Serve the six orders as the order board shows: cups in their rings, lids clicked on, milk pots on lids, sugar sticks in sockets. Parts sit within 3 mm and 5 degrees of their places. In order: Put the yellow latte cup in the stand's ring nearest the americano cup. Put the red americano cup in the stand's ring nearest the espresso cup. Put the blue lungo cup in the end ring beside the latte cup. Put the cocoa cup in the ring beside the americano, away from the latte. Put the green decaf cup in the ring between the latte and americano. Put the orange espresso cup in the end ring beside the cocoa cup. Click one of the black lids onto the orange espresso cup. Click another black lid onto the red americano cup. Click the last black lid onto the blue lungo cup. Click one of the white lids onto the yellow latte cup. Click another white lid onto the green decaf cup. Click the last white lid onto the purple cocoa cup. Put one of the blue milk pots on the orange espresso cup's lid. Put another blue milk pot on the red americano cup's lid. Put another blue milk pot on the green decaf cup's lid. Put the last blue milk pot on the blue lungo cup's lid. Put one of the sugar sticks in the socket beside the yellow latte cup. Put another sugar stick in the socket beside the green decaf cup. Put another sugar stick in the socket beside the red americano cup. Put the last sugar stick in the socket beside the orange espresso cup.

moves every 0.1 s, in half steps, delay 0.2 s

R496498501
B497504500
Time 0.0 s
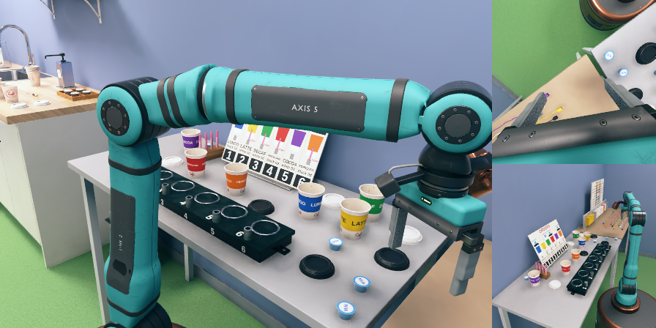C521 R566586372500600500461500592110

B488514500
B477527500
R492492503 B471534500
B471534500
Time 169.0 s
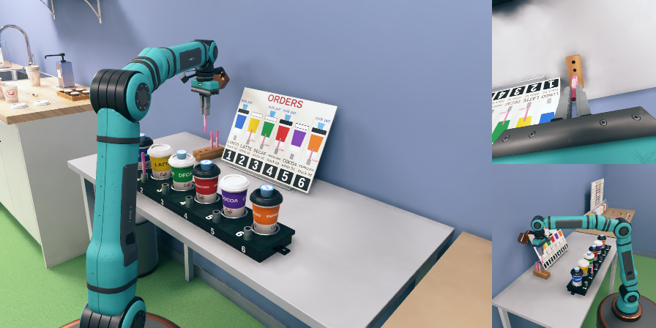C521 R460591615500600500428500570009

R467468357
R469474354
R468474352
R468474352
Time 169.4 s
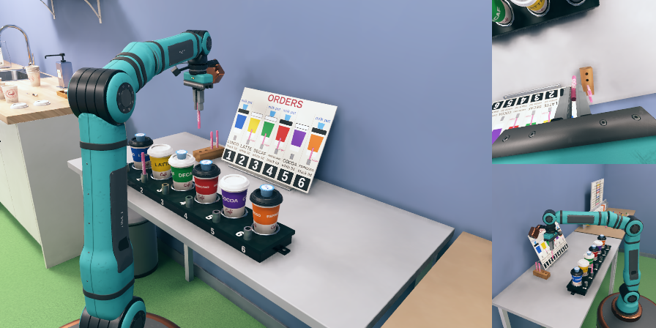C521 R456583596500600500428500570009

R467474350
R467476350
R468476352
R468476352
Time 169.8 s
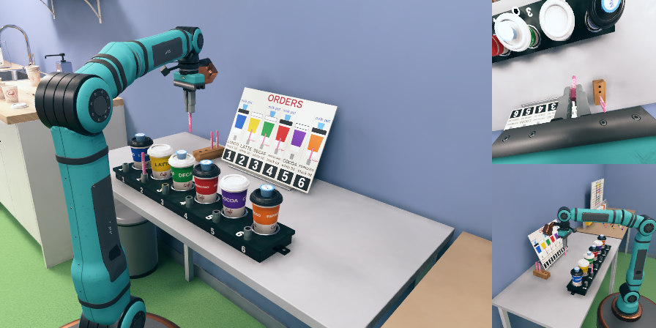C521 R451579573500600500428500570009

R468476352
R468476352
R468480352
R466488353
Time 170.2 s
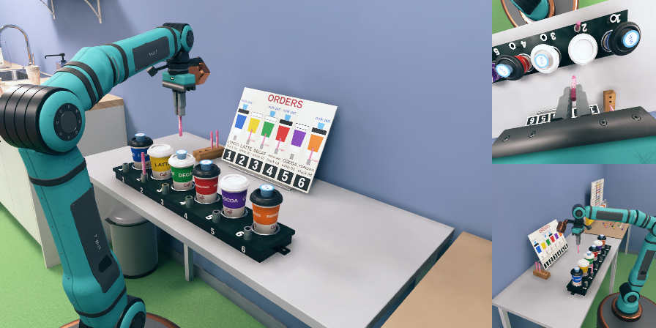C521 R446576550500600500428500570009

R468512358
R470540370
R478580404
R485608442
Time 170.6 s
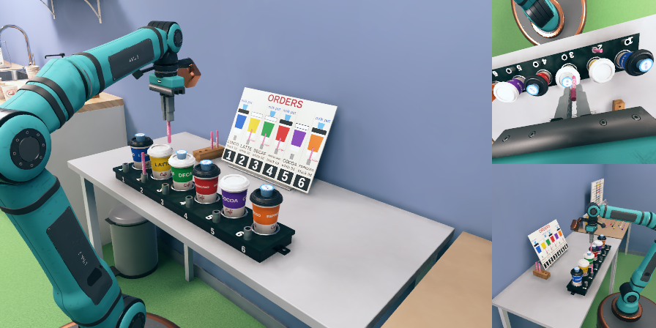C521 R441575527500600500428500570009

R493618475
R497608491
R499582496
R499558498
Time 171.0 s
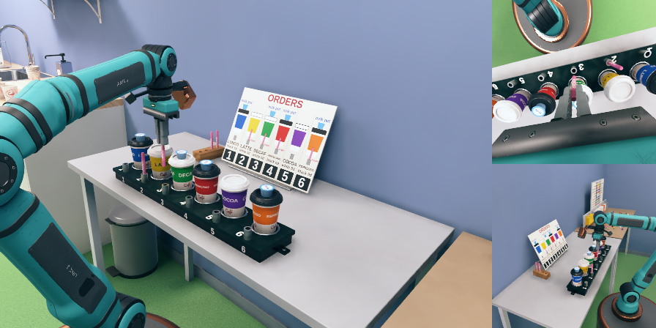C521 R439591518500600500428500570009

R498532501
hold
R498504501
hold
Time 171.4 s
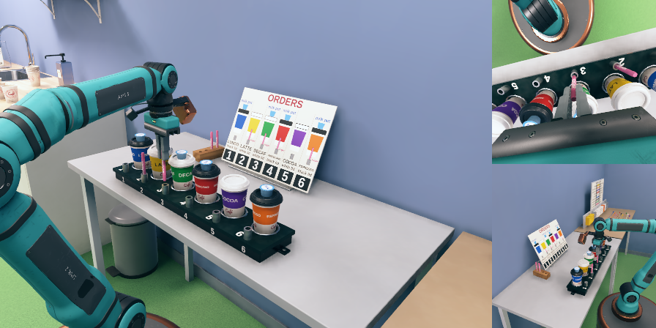C521 R439601517500600500428500570009

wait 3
R499500503
hold
hold
R499506503
R499514503
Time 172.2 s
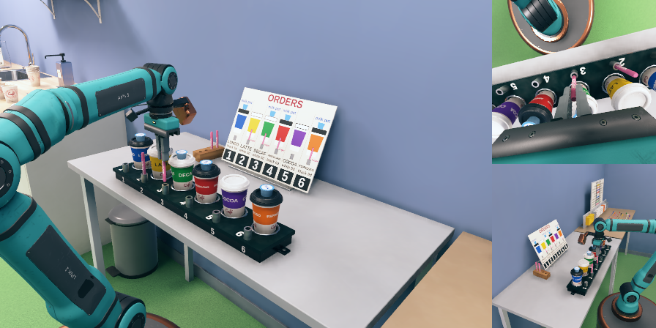C521 R439601518500600500428500570009

R499526503
R498534501
R500542500
R500544500
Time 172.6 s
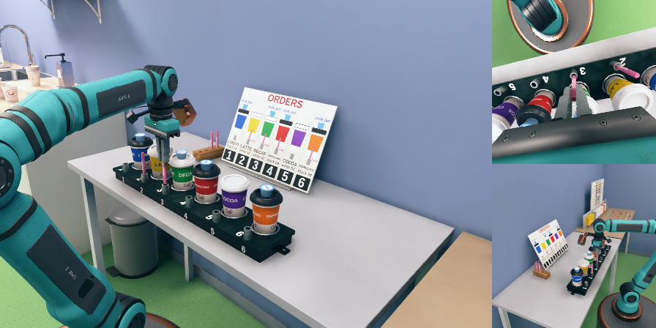C521 R439603518500600500428500570009

R500538500
R498524501
hold
hold
